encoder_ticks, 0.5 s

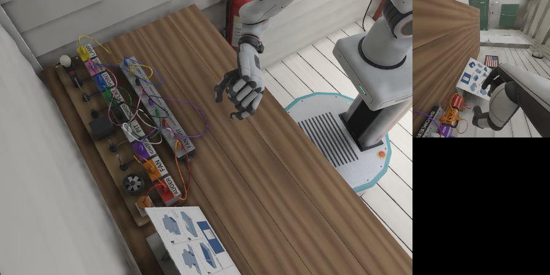R joints 13 24 112 -70 -73 6, 704 81 206, 80 26 -54, -21 97 15, 35, tips 22 27 164, 22 106 165, 9 62 106, -14 57 94, -30 56 85. Torso joints 582. Base. Camera 947 606 1119, -15 -44 -89, -94 33 0
2201,2324,3325,1250,1213,2118,35,22,27,164,22,106,165,9,62,106,-14,57,94,-30,56,85,582,0,0,2048

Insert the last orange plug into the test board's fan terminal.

2202,2323,3324,1245,1212,2124,36,22,27,164,22,106,165,9,62,105,-14,58,93,-31,56,84,582,0,0,2048
